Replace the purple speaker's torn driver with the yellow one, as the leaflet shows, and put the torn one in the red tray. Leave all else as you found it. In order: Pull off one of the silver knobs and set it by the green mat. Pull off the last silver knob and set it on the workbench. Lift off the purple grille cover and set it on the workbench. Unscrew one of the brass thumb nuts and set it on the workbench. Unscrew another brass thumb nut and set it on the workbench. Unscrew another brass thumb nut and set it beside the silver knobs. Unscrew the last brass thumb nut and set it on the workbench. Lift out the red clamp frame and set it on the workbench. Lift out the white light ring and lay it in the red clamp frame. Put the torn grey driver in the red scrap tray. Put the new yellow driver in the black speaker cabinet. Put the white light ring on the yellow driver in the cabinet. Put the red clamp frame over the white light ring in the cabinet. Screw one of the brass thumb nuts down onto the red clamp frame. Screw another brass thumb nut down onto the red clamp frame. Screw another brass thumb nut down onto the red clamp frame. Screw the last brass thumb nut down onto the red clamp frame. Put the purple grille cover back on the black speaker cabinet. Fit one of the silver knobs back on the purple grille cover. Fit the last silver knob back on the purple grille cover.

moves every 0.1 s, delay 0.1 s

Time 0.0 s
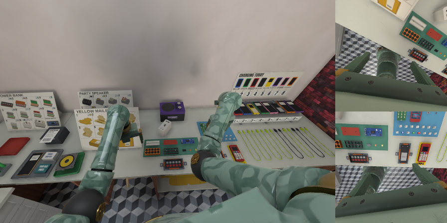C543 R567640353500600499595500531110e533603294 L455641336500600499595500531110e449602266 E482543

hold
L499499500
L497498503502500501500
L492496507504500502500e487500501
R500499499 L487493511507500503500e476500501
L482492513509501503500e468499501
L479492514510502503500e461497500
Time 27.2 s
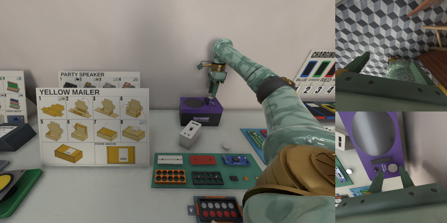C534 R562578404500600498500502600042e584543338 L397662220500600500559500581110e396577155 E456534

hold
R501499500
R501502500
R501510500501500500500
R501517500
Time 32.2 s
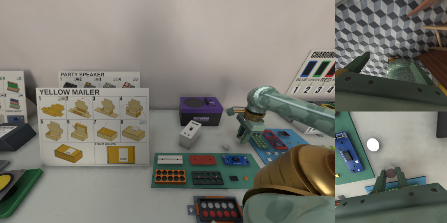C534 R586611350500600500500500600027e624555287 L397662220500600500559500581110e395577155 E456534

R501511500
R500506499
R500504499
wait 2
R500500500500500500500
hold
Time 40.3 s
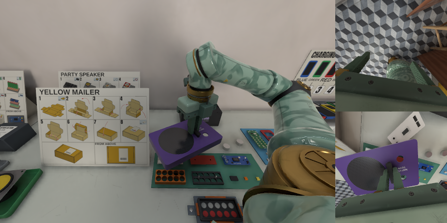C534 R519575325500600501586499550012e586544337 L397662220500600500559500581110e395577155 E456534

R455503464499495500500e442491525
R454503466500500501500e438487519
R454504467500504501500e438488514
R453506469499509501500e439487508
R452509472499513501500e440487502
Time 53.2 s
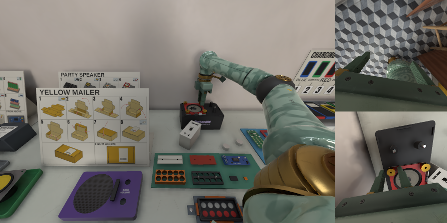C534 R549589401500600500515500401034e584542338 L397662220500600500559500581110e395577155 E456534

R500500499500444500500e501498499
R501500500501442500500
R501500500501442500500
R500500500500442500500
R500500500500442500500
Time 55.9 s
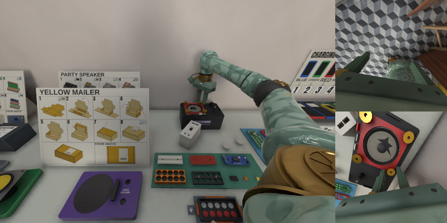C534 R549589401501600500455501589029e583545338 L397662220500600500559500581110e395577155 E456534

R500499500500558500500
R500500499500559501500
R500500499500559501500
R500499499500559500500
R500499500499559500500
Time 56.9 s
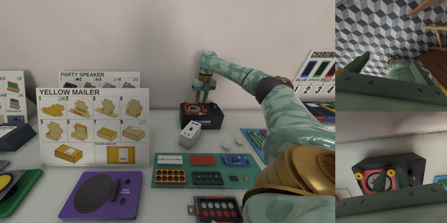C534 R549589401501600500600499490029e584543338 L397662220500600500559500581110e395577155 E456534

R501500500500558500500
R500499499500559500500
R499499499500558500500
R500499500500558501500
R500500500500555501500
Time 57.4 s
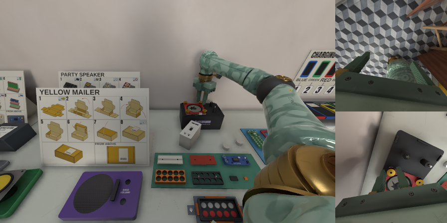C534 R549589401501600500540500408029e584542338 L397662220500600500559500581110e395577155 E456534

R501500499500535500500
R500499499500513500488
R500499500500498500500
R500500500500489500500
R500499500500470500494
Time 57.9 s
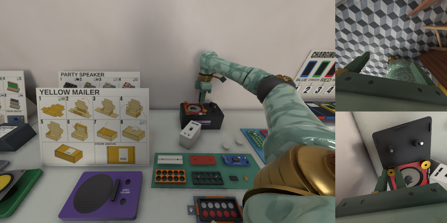C534 R549589401500600500502500400020e584542338 L397662220500600500559500581110e395577155 E456534

R500499500500452500500e499499501
R500499500500443500500
R501499500500441500500
R501499500501441500500
R501499500501442500500
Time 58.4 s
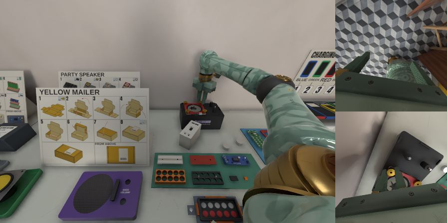C534 R549589401500600499580499440020e584542338 L397662220500600500559500581110e396577155 E456534

R500499500500442500500
R500499500500441500500
R500499500501441500500
R501499500501441500500
R501499500501441500500e500498501
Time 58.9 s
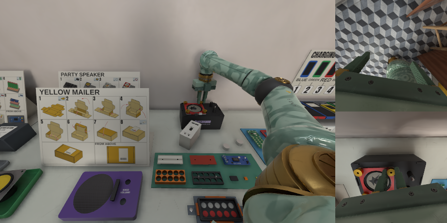C534 R549589401500600500591500541020e584544338 L397662220500600500559500581110e395577155 E456534

R501499500500442500500
R501499500501442500500
R501499500501441500500
R501499500501441499500
R501499500501441499500
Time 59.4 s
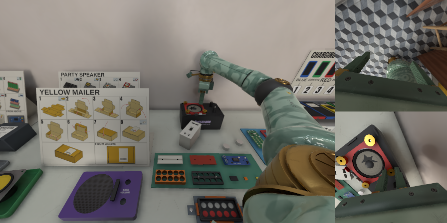C534 R549589401500600499507501600020e584545338 L397662220500600500559500581110e396577155 E456534

R501499500501442500500
R501499500501445500500
R501499500501465500500
hold
R501499500500498500500
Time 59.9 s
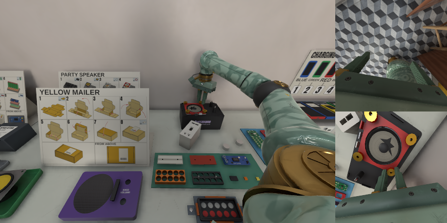C534 R549589401500600499431500572020e583546338 L397662220500600500559500581110e396577155 E456534

hold
hold
R501499500501504500510
R501499500500512500508
R501499500500530500500
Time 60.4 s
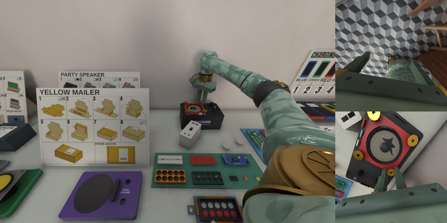C534 R549589401500600500433500574028e583546338 L397662220500600500559500581110e396577155 E456534

R500500500500548500500
R500499500500557500500
R500499500500558500500
R500500499499558500500
R500500499500559500500e501494500
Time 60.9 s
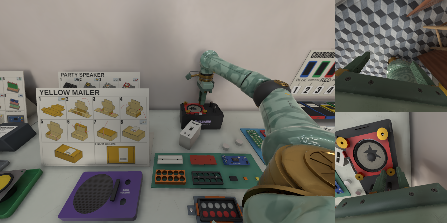C534 R549589402501600500516500599028e583545338 L397662220500600500559500581110e395577155 E456534

R500500499500559500500
R500499500500559501500
R500499500500559501500
R500499500500559500500
R500499499499558500500
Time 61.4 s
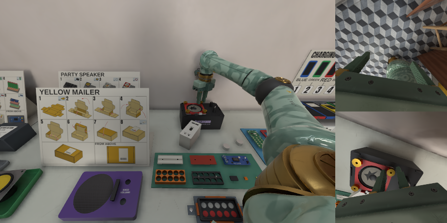C534 R549589401500600500595500533028e584543338 L397662220500600500559500581110e395577155 E456534

R500500499499558501500
R501500499500559501500
R501500500500559500500
R500499500500559500500
R500499499500558500500e500493501
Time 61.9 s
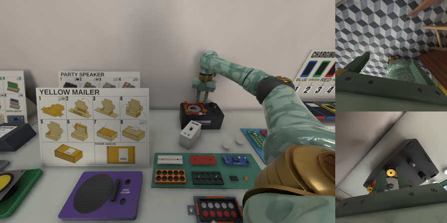C534 R549589401500600500574500432028e584542338 L397662220500600500559500581110e395577155 E456534

R500499499500558500500
R500499499500555501500
R500500500500535500500
R500500500500512500488
R500499500500498500500
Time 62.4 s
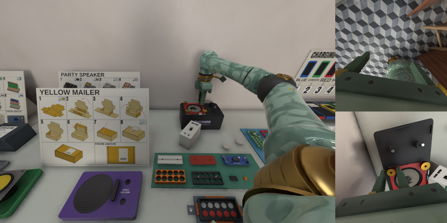C534 R549589401501600500499500400028e584541338 L397662220500600500559500581110e395577155 E456534

R501499499500489500500
R501499500500471500500
R501499500500452500500
R501499500501442500494
R501499500501441500500
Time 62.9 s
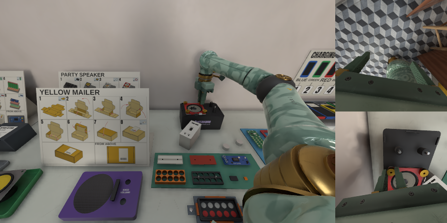C534 R549589401500600500548499412020e584542338 L397662220500600500559500581110e396577155 E456534

R501499500500442500500
R501499500500441500500
R501499500501441500500
R501499501501441500500
R501499501501441500500
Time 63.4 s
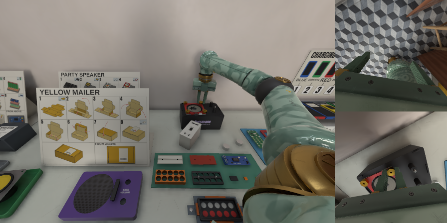C534 R549589401500600500599500511020e584544338 L397662220500600500559500581110e395577155 E456534

R501499501500442500500
R501499500501441500500e501499500
R501499500501441500500
R501499500501442500500
R501499500501442499500
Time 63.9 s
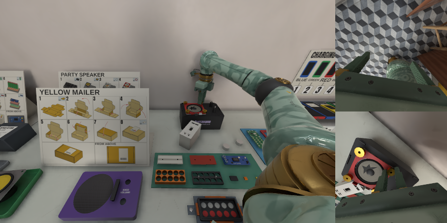C534 R549589401500600500548501588020e584544338 L397662220500600500559500581110e396577155 E456534

R500499500501441499500
R500499500501441500500
R501499500501441500500
R501499500501445500500
R501499500501465500500
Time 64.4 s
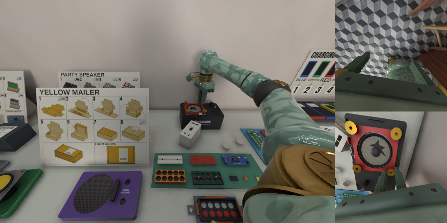C534 R549589401500600499447501585020e583546338 L397662220500600500559500581110e396577155 E456534

R501499500500487500500
hold
hold
R500499500501504500510
R500499500500511500508
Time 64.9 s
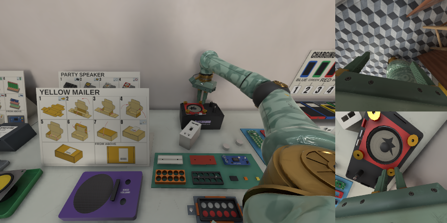C534 R549589401500600499430501572025e583546338 L397662220500600500559500581110e396577155 E456534

R500499499500530500500
R500499499500548500500
R501499500500557500500
R500499500499559500500e500493499
R500500500499559500500
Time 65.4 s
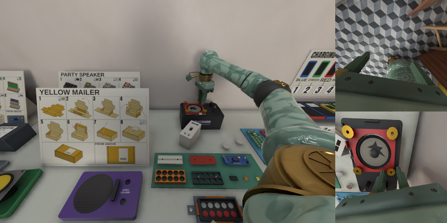C534 R549589401500600500495500600028e583545338 L397662220500600500559500581110e395577155 E456534

R500499499500558500500
R500500499500559500500
R500500500500559500500
R500499500500559501500
R500499499500558501500
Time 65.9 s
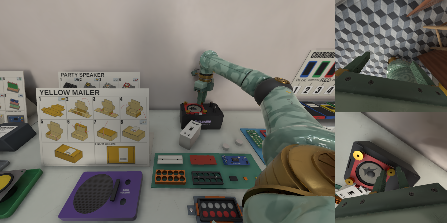C534 R549589401501600500586499552028e584544338 L397662220500600500559500581110e395577155 E456534

R501499499500558500500
R500500500499558500500
R500500500499559500500
R500500499500559500500
R500499499500559500500
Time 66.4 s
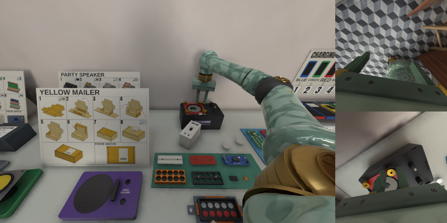C534 R549589401501600499587499450028e583543338 L397662220500600500559500581110e396577155 E456534

R500499500500559501500e501494500
R500500500500558500500
R501499500500555500500
R501499499500535500500
R501499499500513500488
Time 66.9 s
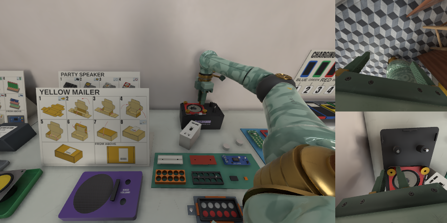C534 R549589401500600500503500400028e584541338 L397662220500600500559500581110e396577155 E456534

R500500499500498500500
R500500500500489500500
R500500500500470500500
R500500500501452500494
R500500500501443500500
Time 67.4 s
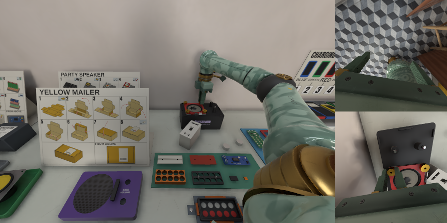C534 R549589401501600500528499404020e584541338 L397662220500600500559500581110e395577155 E456534

R500500500500442500500
R500500500500441500500
R500500500500441500500
R500500500500441500500
R500500500500441500500
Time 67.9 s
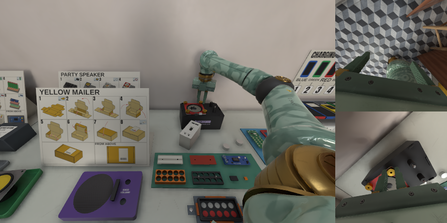C534 R549589401500600500598500478020e584543338 L397662220500600500559500581110e395577155 E456534

R500500500501441500500e500499501
R500500500501441500500
R501500500500442500500
R501500500500442500500
R501500500501442500500
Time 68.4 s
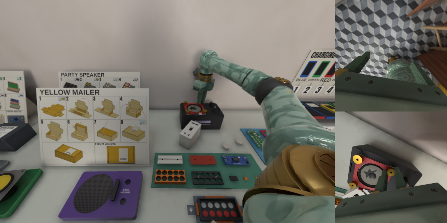C534 R549589401500600499566500575020e583544338 L397662220500600500559500581110e396577155 E456534

R501500500501441500500
R501500500501441499500
R501500500501441499500
R501500500501441500500
R501500500500445500500
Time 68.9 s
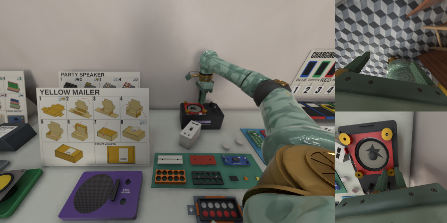C534 R549589401500600500466501594020e583546339 L397662220500600500559500581110e396577155 E456534

R501500500500465500500
R501500500501487500500
hold
R501500500500500500500
hold
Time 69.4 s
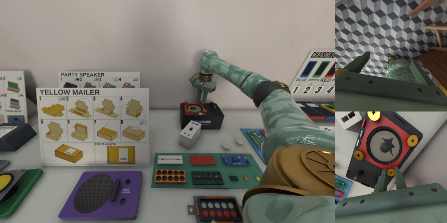C534 R549589401500600500430500571020e583546339 L397662220500600500559500581110e396577155 E456534

hold
R501499500500504500510
R501499500500511500508
R500499500500530500500
R499500499500548500500e501494500
R500500499500557500500
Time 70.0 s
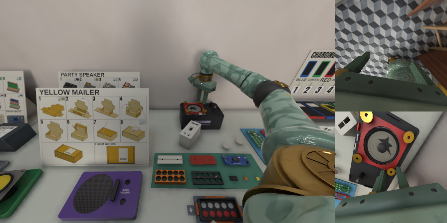C534 R549589401500600500454500589028e583545338 L397662220500600500559500581110e395577155 E456534

R501499500500559500500
R500499500500559500500
R500499500500559500500
R500499499500558501500
R500500499499558501500
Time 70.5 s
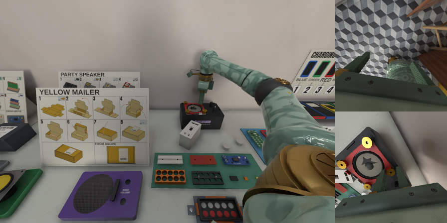C534 R549589401501600500556499583028e584544338 L397662220500600500559500581110e396577155 E456534

R500500500499558500500
R500499500500559500500
R500500499500559500500
R501500499500559501500
R500499500500559501500e501494500
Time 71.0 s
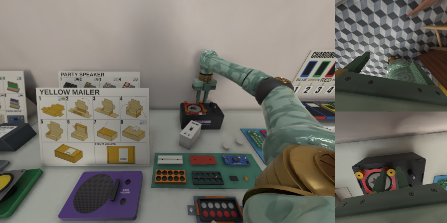C534 R549589401501600500600499491028e584543338 L397662220500600500559500581110e395577155 E456534

R500499500500558500500
R500499499499558500500
R500500499499559500500
R500500500500558500500
R500499500500554500500
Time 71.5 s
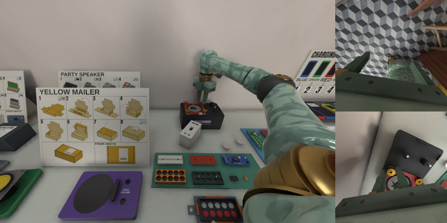C534 R549589401501600499539499408028e584541338 L397662220500600500559500581110e395577154 E456534

R501499499500535500500
R501500499500513500488
R500500500501498500500
R500499500500489500500
R500499500500470500500
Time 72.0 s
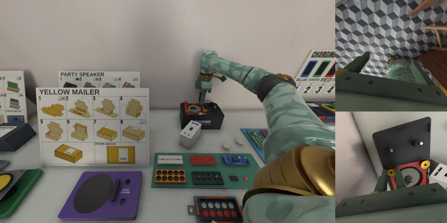C534 R549589401501600500502500400020e584541338 L397662220500600500559500581110e395577155 E456534

R500499500500452500494
R500499500501443500500
R500499500501441501500
R500499500500441500500e500499499
R500499499500442500500
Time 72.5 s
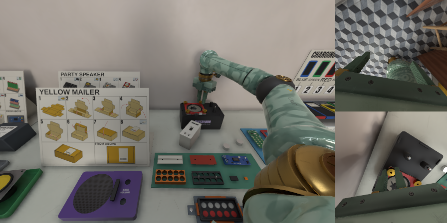C534 R549589401500600500580500440020e584542338 L397662220500600500559500581110e396576155 E456534

R500499499500441500500
R500499499500441500500
R500499500500441500500
R500499500500441500500
R500499500501442500500
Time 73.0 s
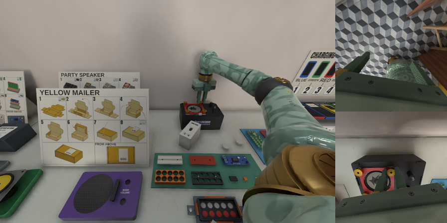C534 R548589402500600499591500541020e583544339 L397663220500600500559500581110e395577155 E456534

R500499500501441500500
R501499500501441500500
R501499500501442500500
R501499500501441500500
R501499500501441500500e501499500
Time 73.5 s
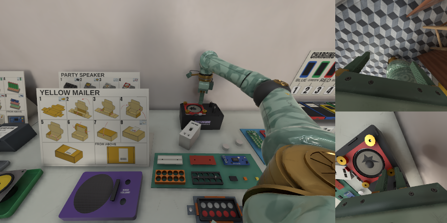C534 R548589401500600499508501600020e583546339 L397663220500600500559500581110e396577155 E456534

R500499500501441499500
R501499500501445499500
R501499500501465500500
hold
R501499500500498500500
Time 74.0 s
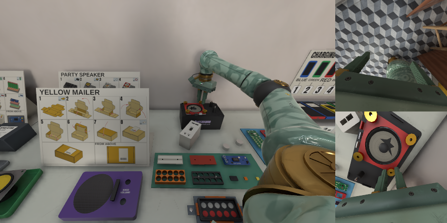C534 R549589401500600500430501572020e583546338 L397662220500600500559500581110e396577155 E456534

hold
hold
R500499500500504500510
R500499500500512500508
R500499500500530500500
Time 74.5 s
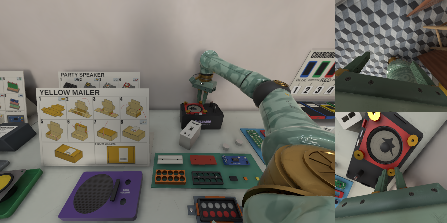C534 R548589401500600499433501574028e583546339 L397662220500600500559500581110e395577155 E456534

R501499499500548500500
R501499499500557500500
R500500499500558500500
R500500500500559500500
R500499500500559500500
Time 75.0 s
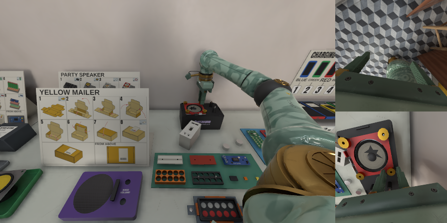C534 R549589401501600500516500599028e583545338 L397662220500600500559500581110e395577155 E456534

R500499500500559500500
R500500499500559501500
R500500499500559501500e502496499
R500500499499559500500
R500499500499559500500
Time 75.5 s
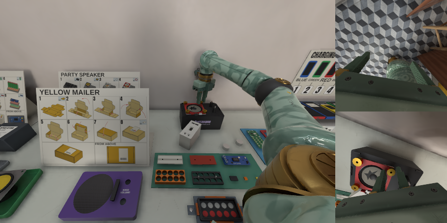C534 R548589401500600500594500533028e584543338 L397662220500600500559500581110e395577155 E456534

R500499500500559500500
R501499500500558500500
R501500499500558501500
R500500499500559501500
R500499499500559500500e501493500
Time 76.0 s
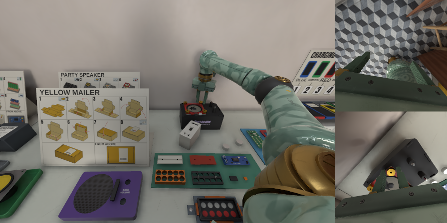C534 R549589401500600500574500433028e584543338 L397663220500600500559500581110e395577155 E456534

R500499500500559500500
R500499500500554500500
R500500500500534500500
R500500499500513500488
R500499499500499500500
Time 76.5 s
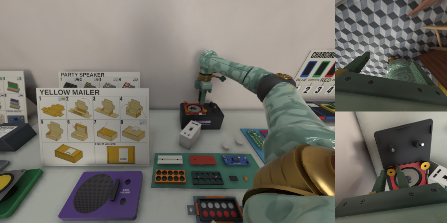C534 R549589401501600500499500400028e584541338 L397662220500600500559500581110e395577155 E456534

R501499499500489500500
R501499499500470500500
R501499500500452500500
R501499500500443500494
R501499500500441500500
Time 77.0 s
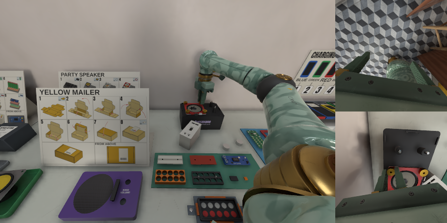C534 R549589401501600500547499412020e584542338 L397662220500600500559500581110e396577155 E456534

R501499500501441500500
R501499500501441500500
R500499500500441500500
R500499500500442500500
R500499500500441500500
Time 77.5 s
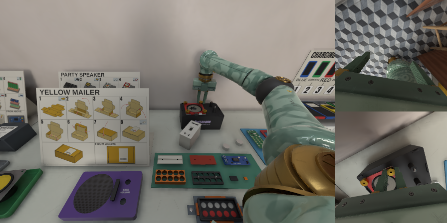C534 R549589401501600500600499499020e584543338 L397662220500600500559500581110e395577155 E456534

R500499500500441500500
R500499500501441500500e500499501
R500499500501441500500
R500499500500441500500
R500499500500441500500
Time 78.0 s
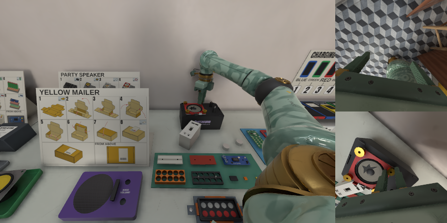C534 R549589401501600500548500588020e583544338 L397662220500600500559500581110e395577155 E456534

R499499500501442500500
R499499500501442500500
R499499500500441500500
R500499500500445500500
R500499499500465500500
